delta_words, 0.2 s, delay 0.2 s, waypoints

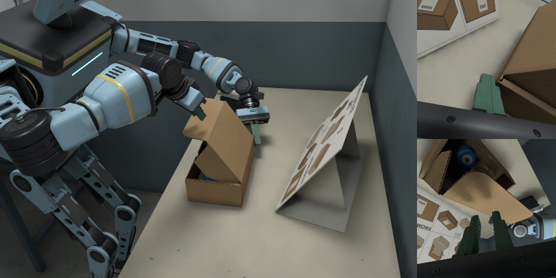R -67 496 865, 31 83 45, -70 -12 70, 20. L 114 711 1018, 10 56 -82, -99 -2 -13, 0. Base. Camera 771, -4 56 83, 100 8 0

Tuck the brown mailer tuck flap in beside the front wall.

R right 15 up 5 away 34 tipnear 15 ccw 9 tipright 1 L right 0 tipaway 1 B500500500
